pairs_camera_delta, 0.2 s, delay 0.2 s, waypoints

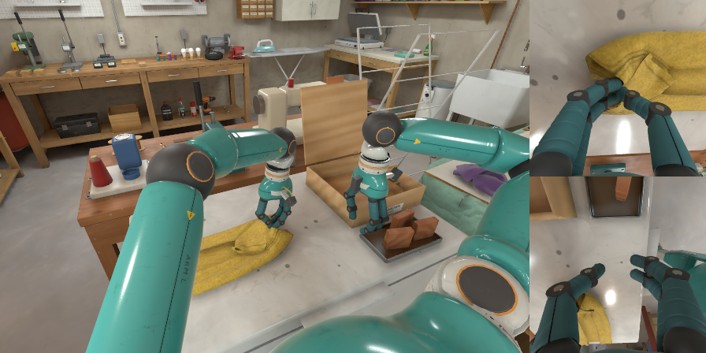R 230 106 673, 0 85 53, 40 48 -78, 35, tips 0 -27 145, 12 25 146, -12 25 147. L 20 125 760, -6 86 50, -91 16 -39, 0, tips 0 6 145, 12 -3 146, -12 -4 147. Base. Camera 1424, 0 -85 -53

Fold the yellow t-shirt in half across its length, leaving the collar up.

R: position x=+0 y=+0 z=+0 rotation rx=-0.1 ry=+0.8 rz=+0.2 grip=+1 thumb thumb_x=+0 thumb_y=+0 thumb_z=+0 index index_x=+0 index_y=+0 index_z=+0 middle middle_x=+0 middle_y=+0 middle_z=+0 | L: position x=-1 y=-3 z=-1 rotation rx=+0.0 ry=+0.4 rz=-0.6 thumb thumb_x=+0 thumb_y=-21 thumb_z=-12 index index_x=+0 index_y=+15 index_z=-8 middle middle_x=+0 middle_y=+18 middle_z=-10 | base forward=+0 left=+0 turn_left=+0.0
